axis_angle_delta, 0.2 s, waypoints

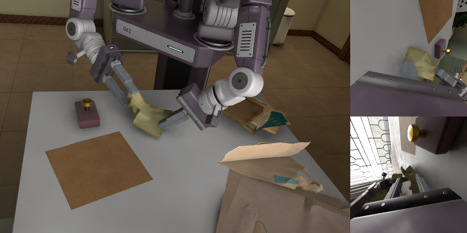R 453 116 59, 24 89 -38, 2 -40 -92, 46. L 446 235 17, 15 -65 -74, 17 -72 67, 0. Camera 1051 521 559, -73 -31 -61, -49 86 16

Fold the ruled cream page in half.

right position: 1.7 1.3 0.0; rotation: 0.44 0.08 -0.90 5.6
left position: 0.0 0.0 -0.3; rotation: 0.75 0.66 -0.05 0.4; gripper: 0.0
